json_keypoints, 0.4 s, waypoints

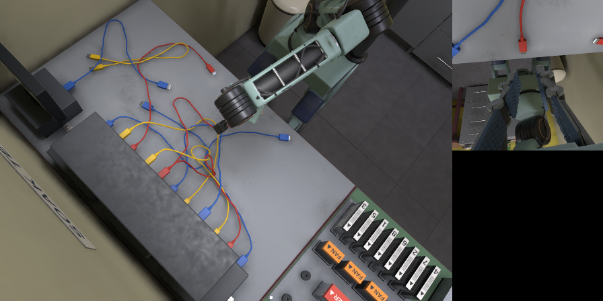R 413 40 935, -55 -14 -82, 26 -96 -1, 26. Base. Camera 851 229 1786, -31 -15 -94, -69 71 12
{"arm": {"points": [479.0, 56.8, 1033.3, 406.8, 61.7, 934.9, 418.9, 17.4, 934.5]}, "base": [0.0, 0.0, 0.000]}

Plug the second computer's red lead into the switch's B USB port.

{"arm": {"points": [457.4, 45.0, 1004.4, 385.7, 55.4, 906.1, 394.1, 10.3, 905.9]}, "base": [0.3, 0.0, 0.000]}
